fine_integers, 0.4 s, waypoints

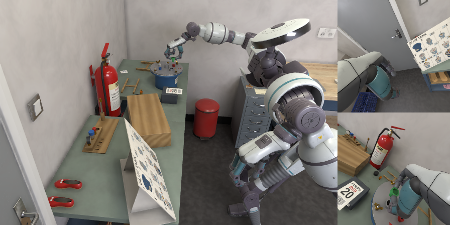R 538 -649 248, 9 1 -100, 100 3 9, 12, tips 24 35 133, 26 79 135, 8 55 81. L 417 593 383, 0 0 -100, -97 -26 0, 40, tips 21 -27 153, 30 -88 155, 6 -88 154. Base. Camera 721 1152 1006, -8 -83 -56, -100 7 3
53830,-64944,24825,21465,22093,1044,1223,2433,3451,13319,2642,7938,13546,849,5491,8130,41683,59322,38334,-24870,19149,-21,4035,2110,-2745,15323,2971,-8827,15452,598,-8815,15434,0,0,0

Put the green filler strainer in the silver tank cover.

54744,-67680,19738,20779,22642,1108,0,2419,3637,13238,2698,7569,13409,851,5500,8132,41719,59298,38295,-24876,19151,-3,4063,2102,-2699,15323,2968,-8843,15455,601,-8818,15430,6,-3,0
